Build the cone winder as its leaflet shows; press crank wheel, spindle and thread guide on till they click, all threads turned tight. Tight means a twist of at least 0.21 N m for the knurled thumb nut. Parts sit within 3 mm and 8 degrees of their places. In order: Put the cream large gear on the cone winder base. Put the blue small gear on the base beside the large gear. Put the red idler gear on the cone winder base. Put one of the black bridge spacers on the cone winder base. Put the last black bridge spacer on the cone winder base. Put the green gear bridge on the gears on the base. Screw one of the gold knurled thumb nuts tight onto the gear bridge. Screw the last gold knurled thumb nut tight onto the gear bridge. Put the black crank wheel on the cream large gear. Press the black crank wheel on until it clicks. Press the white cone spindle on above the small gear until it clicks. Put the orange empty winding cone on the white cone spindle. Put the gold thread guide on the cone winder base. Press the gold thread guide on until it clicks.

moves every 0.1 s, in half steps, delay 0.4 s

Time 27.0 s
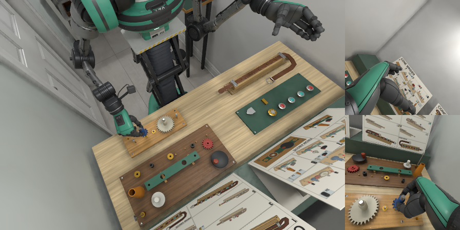C565 R450668310534594506516500401006t515531624i516560625m507545563r490542556l478542551e377646395 L584596360491504400400502509096t515512623i521394624m504394625r487393622l472396602e519658448

R500510500
R500510498
R500512500
R500510500
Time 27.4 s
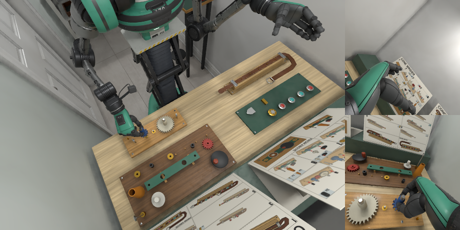C565 R450670311534594503517497402006t515531624i516560625m507545563r490542556l478542551e377645398 L584596360491504400400502509096t515512623i521394624m504394625r487393622l472396602e519658448

R500510500
R500510500
R500510500
R500510500
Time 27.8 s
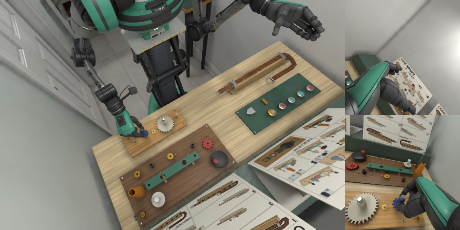C565 R450672311534594503517497402006t515531624i516560625m507545563r490542556l478542551e377646398 L584596360492504400400502509096t515512623i521394624m504394625r487393622l472396602e519658448

R500512500
R500510500
R500510500
R500510500
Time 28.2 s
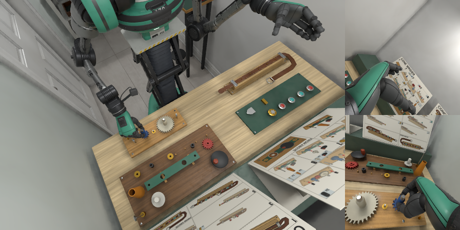C565 R450674311534594503517497402006t515531624i516560625m507545563r490542556l478542551e377646399 L584596360492504400400502509096t515512623i521394624m504394625r487393622l472396602e519658448

R500510500
R500510500
R500510500
R500508500
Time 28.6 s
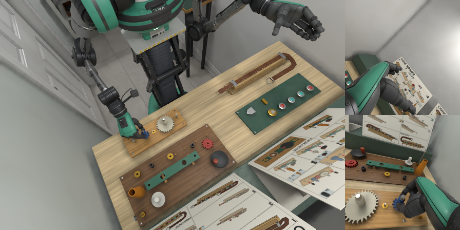C565 R450677311534594503517497402006t515531624i516560625m507545563r490542556l478542551e377646400 L584596360492504400400502509096t515512623i521394624m504394625r487393622l472396602e519658448

R500506502
R500500500
hold
hold
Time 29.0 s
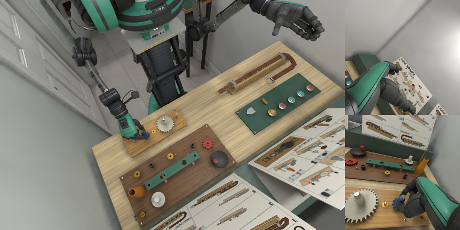C565 R450679310534594503517497402006t515531624i516560625m507545563r490542556l478542551e378646400 L584596360492504400400502509096t515512623i521394624m504394625r487393622l472396602e519658448

hold
hold
hold
Rt502517495i503483494r500501499
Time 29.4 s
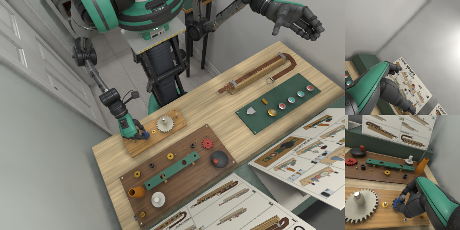C565 R450679310534594503517497402006t515531624i516560625m507545563r490542556l478542551e378646400 L584596360492504400400502509096t515512623i521394624m504394625r487393622l472396602e519658448

Rt501508498i501492498r500501500
R500500502t500499500i500501500r500499500
Rr500499500
Rt500498500i500501500
Rt500498500i500502500
Rt500496500i500503500
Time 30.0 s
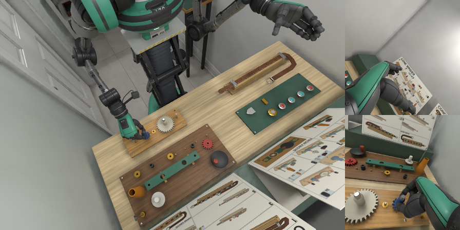C565 R450679310534594503517497402007t515531624i516560625m507545563r490543556l478542551e378646400 L584596360492504400400502509096t515512623i521394624m504394625r487393622l472396602e519658448

Rt500495500i499507500m500498503r500499502l501498502
Rt500497500m500499504r500499506l500499503
Rm499499507r500499505l500498506
Ri500501500m499499507
R500490500m500498504r500500502l500500503
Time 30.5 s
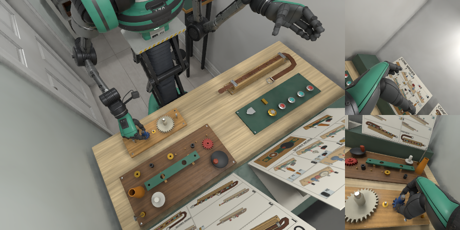C565 R450679311534594503517497402013t515527624i516564625m507545563r490541556l478542551e378646400 L584596360492504400400502509096t515512623i521394624m504394625r487393622l472396602e519658448

R502480500m500500503r500500502l501500502
R506466499r500500502
R513454496497498504500t500498501i500501500r500500502
R527452495495492507500t500492501i500507500m500501502r500500502l500500501
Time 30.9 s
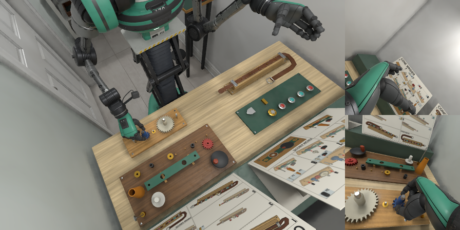C565 R450679311534594503517497402017t515524624i515570625m506543571r490540562l478539557e378646400 L584596360492504400400502509096t515512623i521394624m504394625r487393622l472396602e519658448

R544460494494486511500t500487500i500512500r500500502
R562474493491482517500t501485500i500515500
R575488491488478520500
R583496491488476520500
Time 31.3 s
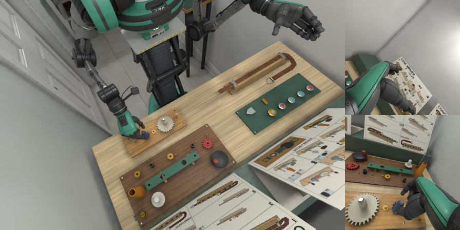C565 R452671310532595502518496402019t514523624i515571625m506543573r490540564l479539559e378646398 L584596360492504400400502509096t515512623i521394624m504394625r487393622l472396602e519658448

R583498491488476520500t500498500
R583498491488476522500
R585498491486476522500
R585500491486476520500
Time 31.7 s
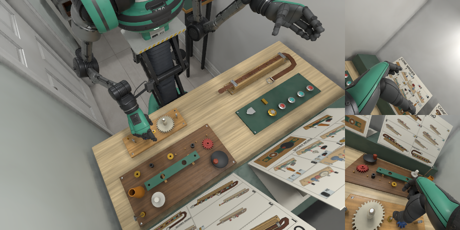C565 R466667309520598499533492406042t515508625i515586626m506544574r490540566l478539560e382648385 L584596360492504400400502509096t515512623i521394624m504394625r487393622l472396602e519658448

R585500491486476520500
R583500491488476520500
R583500493488476520500
R583500493486476520500
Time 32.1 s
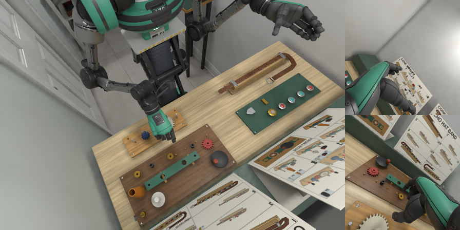C565 R483667306505600492550491414044t515506625i515587625m506544574r490540566l478539560e395649370 L584596360492504400400502508096t515512623i521394624m504394625r487393622l472396602e519658448

R583500491486476520500
R581502493488476520500
R579506492489478518500
R566518494489480514500
